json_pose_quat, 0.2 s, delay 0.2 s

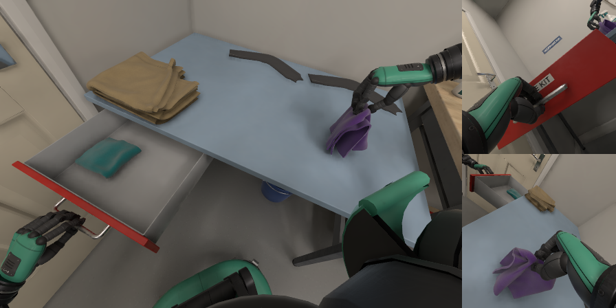R 355 -525 935, 8 11 -99, 73 67 13, 4, tips 15 31 125, 22 50 126, 4 49 127, -12 47 122, -28 49 109. L 431 231 700, 58 -66 -47, -28 38 -88, 0, tips 16 -42 122, 21 -53 124, 4 -53 124, -13 -56 121, -28 -56 109. Base. Head -25 42. Camera 167 -35 1207, 51 -31 -80, -41 -91 9
{"right": {"position": [0.355, -0.525, 0.935], "rotation": [0.015, 0.402, 0.913, 0.066], "gripper": 0.004, "thumb": [0.015, 0.031, 0.125], "index": [0.022, 0.050, 0.126], "middle": [0.004, 0.049, 0.127], "ring": [-0.012, 0.047, 0.122], "little": [-0.028, 0.049, 0.109]}, "left": {"position": [0.431, 0.231, 0.700], "rotation": [0.191, -0.288, 0.807, -0.479], "gripper": 0.000, "thumb": [0.016, -0.042, 0.122], "index": [0.021, -0.053, 0.124], "middle": [0.004, -0.053, 0.124], "ring": [-0.013, -0.056, 0.121], "little": [-0.028, -0.056, 0.109]}, "base": [0.000, 0.000, 0.000], "head": [-0.436, 0.733]}

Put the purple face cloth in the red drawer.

{"right": {"position": [0.364, -0.498, 0.954], "rotation": [0.032, 0.410, 0.907, 0.092], "gripper": 0.000, "thumb": [0.022, 0.078, 0.100], "index": [0.018, 0.023, 0.111], "middle": [0.005, 0.034, 0.118], "ring": [-0.012, 0.048, 0.122]}, "left": {"position": [0.430, 0.232, 0.701], "rotation": [0.184, -0.290, 0.806, -0.482], "thumb": [0.019, -0.074, 0.104], "index": [0.020, -0.036, 0.116], "middle": [0.004, -0.051, 0.123], "ring": [-0.013, -0.054, 0.120], "little": [-0.027, -0.050, 0.107]}}
